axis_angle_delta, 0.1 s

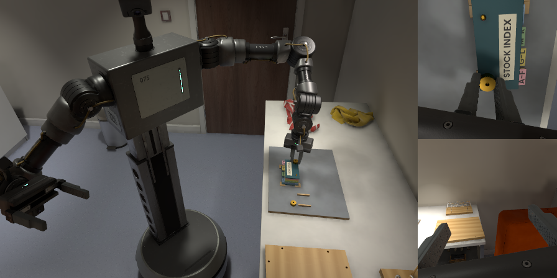R 433 -450 1304, 87 49 -7, 49 -83 27, 110. L 443 418 922, 0 0 -100, -92 -40 0, 21. Base. Camera 974 -445 1778, -64 48 -60, 64 77 -7

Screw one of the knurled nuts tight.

right position: 0.0 0.0 0.0
left position: 0.0 0.0 0.1; rotation: 0.00 0.00 -1.00 31.5; gripper: 1.1
